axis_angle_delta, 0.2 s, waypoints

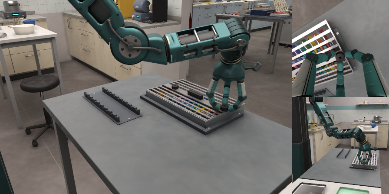R 546 -192 56, 0 -1 -100, -83 -56 1, 30, tips 0 -23 152, 20 12 152, -20 12 152. Base. Camera -57 -603 402, 53 74 -42, 81 -59 -2

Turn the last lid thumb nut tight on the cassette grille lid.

position: 0.1 0.0 0.0; rotation: 0.02 0.00 1.00 25.5; gripper: 3.1; thumb: 0.0 0.0 0.0; index: 0.1 0.0 0.1; middle: -0.1 0.1 0.1
base: 0.0 0.0 0.0
